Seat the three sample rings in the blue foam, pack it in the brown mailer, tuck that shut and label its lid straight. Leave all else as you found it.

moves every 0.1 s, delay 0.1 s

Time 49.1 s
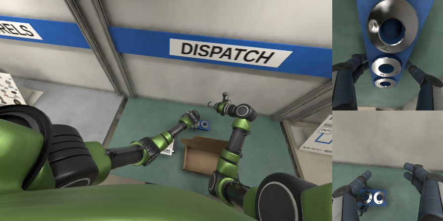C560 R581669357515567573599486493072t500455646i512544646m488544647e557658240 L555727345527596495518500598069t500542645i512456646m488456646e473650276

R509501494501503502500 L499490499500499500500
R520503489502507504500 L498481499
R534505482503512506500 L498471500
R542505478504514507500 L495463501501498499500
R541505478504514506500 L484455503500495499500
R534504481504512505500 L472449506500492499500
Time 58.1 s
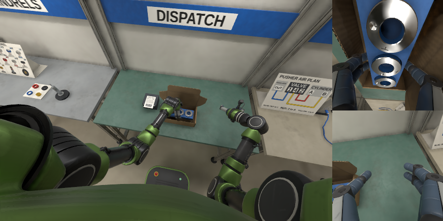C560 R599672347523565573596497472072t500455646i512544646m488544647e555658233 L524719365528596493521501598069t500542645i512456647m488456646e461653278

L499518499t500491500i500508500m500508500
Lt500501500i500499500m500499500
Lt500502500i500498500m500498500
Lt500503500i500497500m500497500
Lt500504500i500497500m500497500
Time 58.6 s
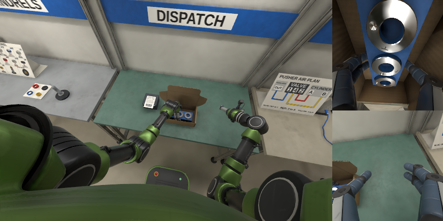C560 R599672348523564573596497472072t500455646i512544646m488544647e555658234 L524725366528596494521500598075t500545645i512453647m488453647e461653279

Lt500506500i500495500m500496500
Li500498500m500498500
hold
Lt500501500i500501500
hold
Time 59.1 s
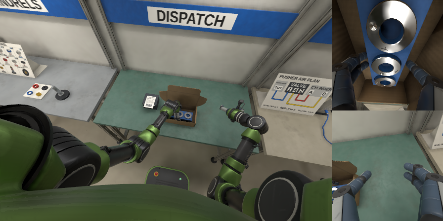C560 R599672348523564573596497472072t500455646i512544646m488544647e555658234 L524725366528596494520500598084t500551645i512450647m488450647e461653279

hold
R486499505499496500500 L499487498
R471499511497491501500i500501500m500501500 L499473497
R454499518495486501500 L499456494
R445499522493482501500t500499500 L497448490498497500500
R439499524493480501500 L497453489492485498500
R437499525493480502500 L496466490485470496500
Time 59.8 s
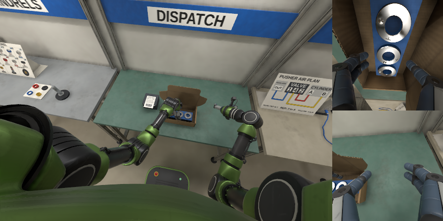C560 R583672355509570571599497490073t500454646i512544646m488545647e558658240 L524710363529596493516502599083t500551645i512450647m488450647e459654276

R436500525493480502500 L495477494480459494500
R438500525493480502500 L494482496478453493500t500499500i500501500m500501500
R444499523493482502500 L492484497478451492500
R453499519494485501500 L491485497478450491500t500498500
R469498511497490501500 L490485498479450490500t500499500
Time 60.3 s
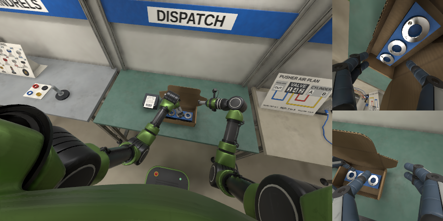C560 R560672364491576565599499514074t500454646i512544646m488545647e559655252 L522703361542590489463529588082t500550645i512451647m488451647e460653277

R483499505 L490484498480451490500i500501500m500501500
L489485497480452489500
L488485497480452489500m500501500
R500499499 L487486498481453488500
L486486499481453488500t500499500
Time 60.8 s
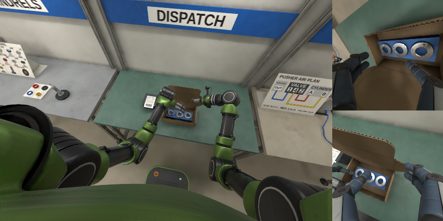C560 R554672367486577563598500521074t500454646i512544646m488545647e559655255 L518696361562579503424559528081t500549645i512451647m488451647e458654278

L486487500481453487500i500501500m500501500
L485487500482453486500
L485487500482454485500m500501500
L484486500482454485500t500498500
L484486501482454484500t500499500i500501500m500501500
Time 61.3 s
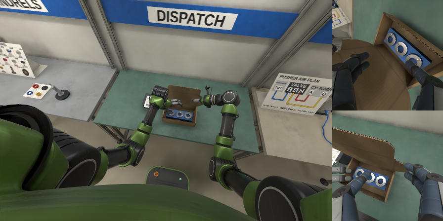C560 R554672367486577563598500521074t500454646i512544646m488545647e559655255 L512690361567569527441571463079t500548645i512452647m488452647e454655274

L484485502481454484500i500501500m500501500
L483486503481454483500i500502500
L483485505481454483500t500499500i500501500
L482485507480454482500i500502500m500502500
L482483509479454481500i500501500m500501500
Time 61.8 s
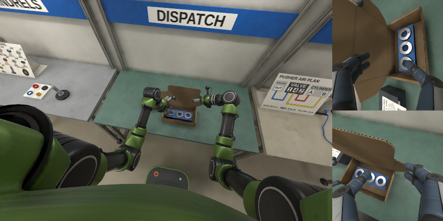C560 R554672367486577563598500521074t500454646i512544646m488545647e559655255 L505684364556565551497563422077t500547645i512453647m488453647e450657269

L481482511478454480500t500495500i500503500m500503500
L482481514477455479500t500499500i500501500m500501500
L484480520474456479500
L487479524473458478500
L492479526473463480500
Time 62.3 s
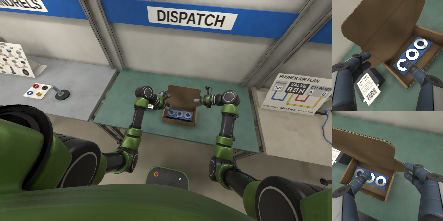C560 R554672367487577563598500521074t500454646i512544646m488545647e559655255 L498677372540571558561526426074t500546645i512455647m488455647e449656271

L496482525477470482500
L499487517484481488500
hold
hold
hold
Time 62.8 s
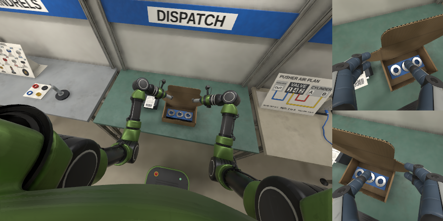C560 R554672366487577563598500521074t500454646i512544646m488545647e559655255 L497672378537577552582500443074t500546645i512455647m488455647e449655277

hold
hold
hold
hold
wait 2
R500498493500500499500 L499497493500497499500
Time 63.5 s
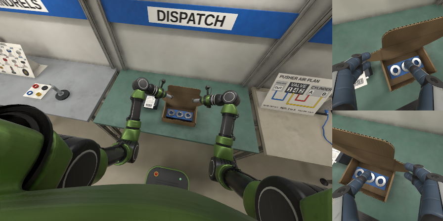C560 R554672367487577563598500521074t500454646i512544646m488545647e559655255 L497672378537577552582500443074t500546645i512455647m488455647e449655277

R500497490500501499500 L498496489500496499500
R500498494 L499498493501498499500
R500500502501500500500 L501501502501502500500
R500502506501499501500 L501503507
L501502506
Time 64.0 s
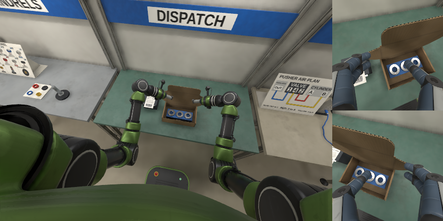C560 R554672366487577563598499520074t500454646i512544646m488545647e559655255 L497672377536576553583500444074t500546645i512455647m488455647e449655277

hold
R500499499
L500498498501500500500
hold
hold
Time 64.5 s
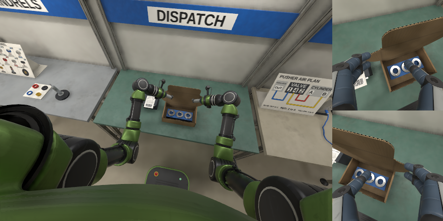C560 R554672366486576563598500521074t500454646i512544646m488545647e559655254 L497672378537576553582500443074t500546645i512455647m488455647e449655277

hold
hold
hold
R502500509 L502500509
R504500520 L504501520
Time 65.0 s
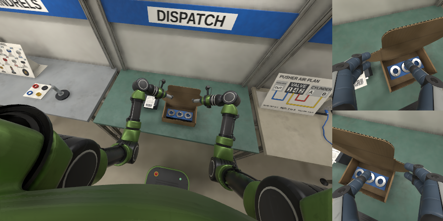C560 R554672366486576563598500521074t500454646i512544646m488545647e559655255 L497672378537576553582500443074t500546645i512455647m488455647e449655277

R507503531 L507503531
R508506535 L507507535
R506514527 L506513527
R503519515 L503520515
R501523503 L501523504
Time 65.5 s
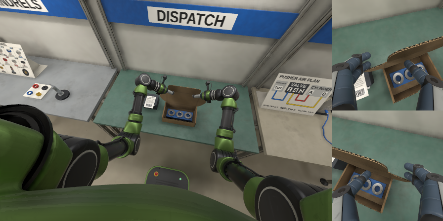C560 R557677378486577563598500521074t500454646i512544646m488545647e561651264 L500677390537576553582500443074t500546645i512455647m488455647e450651286

R500521498i500501500m500501500 L499522498
R500516496500503500500 L499515497500497500500
R500509497500506500500 L499509497500494500500
R500503497500509500500 L499503497500491500500
R499500496500511500500 L499501496500489500500
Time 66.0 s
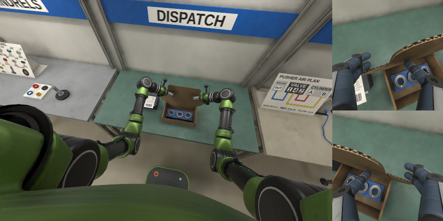C560 R557683378490577564599500516074t500454646i512545646m488545647e561652262 L500683390534576555585500447074t500546645i512455647m488455647e450652284

R498499494500512500500 L499499494500488500500
R498499493500514500500i500499500 L499499493500486500500t500498500
R497499492501515500500t500505500i500495500m500496500 L499499492500485500500i500501500m500502500
R497499492501516500500t500512499i500490500m500490500 L500499492501483500500t500497501i500503500m500501500
R496499492501517500500t500523497i500484499m500483499 L501499492501483500500t500489500i500507500m500507500
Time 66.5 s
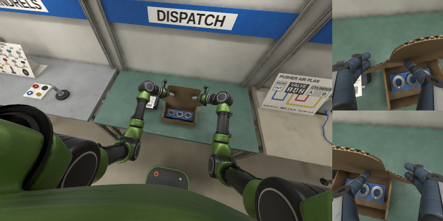C560 R557683376502576564600500497069t500456646i512541646m488543647e558655256 L499683388523577560593500464074t500546645i512456647m488455647e451654278

R496499493500518500500t500531493i500478497m500476497 L502499492501482500500t500478498i500515499m500515499
R494500494500519500500t500519496i500487498m500483498 L502499492500481500500t500468492i500523496m500524496
R492500494500519500500t500504499i500496499m500492498 L503500492500481499500t500471492i500521496m500523496
R490499494501518500500t500493502i500505501m500498499 L504500492500482499500t500477493i500520496m500525495
R490499495501517500500t500489504i500507502m500499500 L506499492501482499500t500490498i500512498m500520496
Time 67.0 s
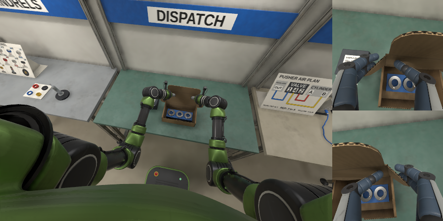C560 R556683374518577562596500472032t500480641i512525644m488532646e555656250 L500683385507577564599500489018t500512638i512481643m488472645e451656271

R491499495501516500500t500485504i500509502m500501500 L507499492501483500500t500502502i500502500m500511498
R492499496500516500500t500490503i500503501m500498500 L509498493500484500500t500514507i500493503m500501501
R492499497500515500500t500490503m500496500 L509498494500486500500t500522507i500485503m500491502
R492499499500514500500t500496502i500497500m500499500 L508499494500487500500t500515505i500490503m500495502
R492499500500511500500t500508499i500493499m500492499 L507500495500489500500t500509502i500493501m500497500
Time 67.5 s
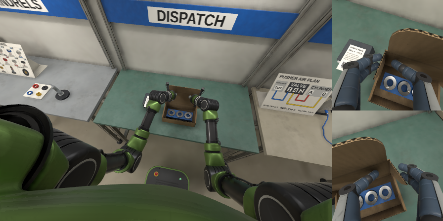C560 R553683373531576557588500452046t500470645i512531646m488535647e552657248 L502683383493576564599500511037t500525644i512473646m488470647e452657269

R492499500500510500500t500521493i500485496m500484496 L505499497500491500500t500503501i500500501m500503500
R493499500500508500500t500530487i500478493m500475493 L505499498500492499500t500498500i500502500m500504499
R495497499501506500500m500477493 L504497497500494499500t500495499i500505499m500507498
R498487495500502500500t500505498i500492498m500490498 L500488495500498500500t500498500i500502500m500505499
R501474490500497499500t500486508i500504502m500504503 L493477492500502500500t500504500i500497500m500502499
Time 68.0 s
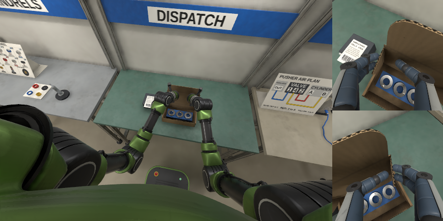C560 R551683372537576553582500443000t500498634i512515643m488515642e551657248 L503683382487576563598500521035t500524644i512474646m488470647e454656268

R503463485499489495500t500470510i500519504m500519505 L484464488498505499500t500515501i500488500m500493500
R503461482499481489500t500480508i500511504m500509503 L476459486495506497500t500507501i500495500m500499500
R499468483498472481500t500481503i500514502m500513501 L465464488489506495500t500511501i500490500m500492500
R494477486498465474500t500494501i500503500m500503500 L456475494484506494500t500504500i500496500m500497500
R489484490499461470500t500488500i500510500m500510500 L450486504480506493500t500512500i500489500m500489500
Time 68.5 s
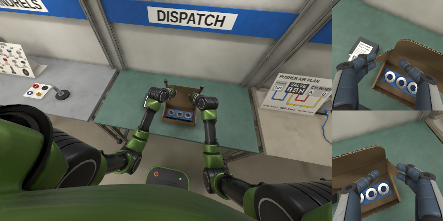C560 R551669367534571562593483468045t500469645i512531647m488531647e552657246 L493669378495582557599497514056t500537646i512464647m488464647e451657270

R486489492500460468500t500496500i500503500m500503500 L450494514478506493500t500503500i500497500m500497500
R483491493502461467500t500491500i500509500m500509500 L457502526477505494500t500510500i500490500m500490500
R482494494503462466500t500497500i500504500m500504500 L466507534478504495500i500492500
R481495496504463465500t500494500i500507500m500507500 L477509536480502496500t500507500m500493500
R482497499504464465500i500504500m500503500 L486509532483501497500
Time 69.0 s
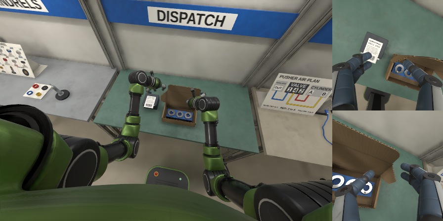C560 R545665365525555580579440516062t500460645i512539647m488539647e552657243 L478670388506596529599491509078t500548646i512453647m488453647e449650290

R482498502505465464500t500496500i500504500m500504500 L494505521
R483499505506466463500 L498502510495500499500
R485501508506467461500
R489501512506469461500
R495501521505476469500
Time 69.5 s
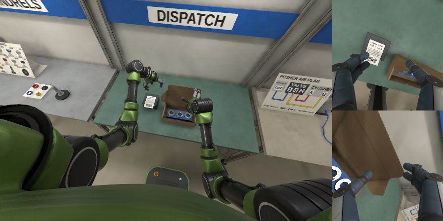C560 R538665368508539592523410537069t500456645i512542647m488543647e551657243 L476672393507598520599491509080t500549646i512452647m488452647e448646298

R501501530504485479500
R505505535502493489500
R506511534
R505520523
R502527510501500500500
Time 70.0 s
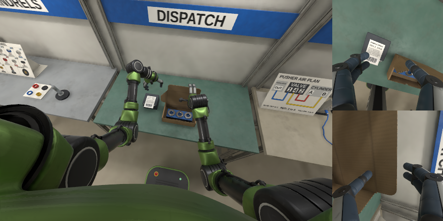C560 R539668380503536593501407536069t500456645i512542647m488543647e549656252 L476672393507598520599491509080t500549646i512452647m488452647e448646298

R500526499505500500500
R499520493511500500500t500501500i500499500m500499500
R498512490517499500500
R497508488521499500500i500499500
R497507489523500500500t500510500i500491500m500492500
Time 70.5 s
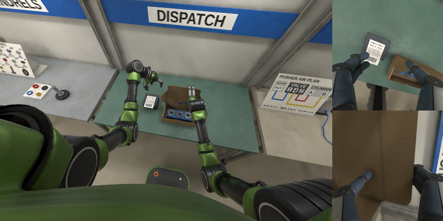C560 R539675380502524597500403524071t500457645i512546646m488544647e551657244 L476672393507598520599491509080t500549646i512452647m488452647e448646298

R497508490524500500500t500521496i500481498m500482498
R497509489523500500500t500533492i500471496m500472496
R497512486520500500500t500529492i500473496
R497519482514500500500t500518495i500476496m500476496
R497526480t500475506i500507502m500509502
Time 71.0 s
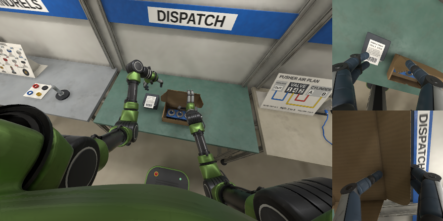C560 R537676376503494600500400494024t500488638i512529645m488528645e552659234 L476672394507598520599491509080t500549646i512452647m488452647e448646299

R497528483i500515503m500517503
R498531486i500518502m500521502
R499532492i500510500m500511500
R501532497
R502531504i500499500m500499500
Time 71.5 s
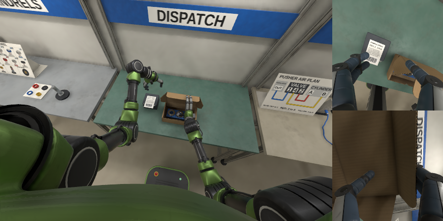C560 R536688371502489599500401489073t500461645i512550646m488550646e553659231 L476672393507598520599491509080t500549646i512452647m488452647e448646299

R503528508i500492500m500494500
R503522507i500487501m500488501
R502514504499500500500i500484501m500484501
Ri500482500m500480500
Ri500484499m500481499
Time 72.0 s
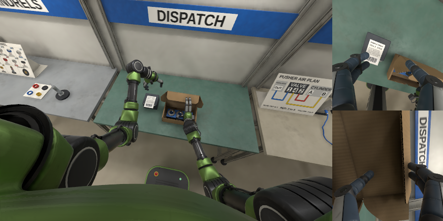C560 R536695373502488599500401488068t500460645i512544647m488547647e552658235 L476672393507598520599491509080t500549646i512452647m488452647e448646298

Ri500487499m500484499
Ri500490499m500487499
Rm500489499
Ri500496499
Ri500498500
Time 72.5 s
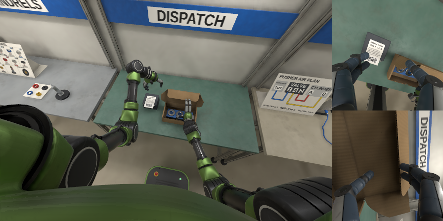C560 R536695373502488599500401488057t500460645i512533646m488536646e552658235 L476672393507598520599491509080t500549646i512452647m488452647e448646299

Ri500500501m500494499
R501500499i500502501m500495500 L501499499
R500494493i500502500 L509497499
R498485485i500503500m500496500 L521495498501500499500
R496476474i500504500m500497500 L537494496
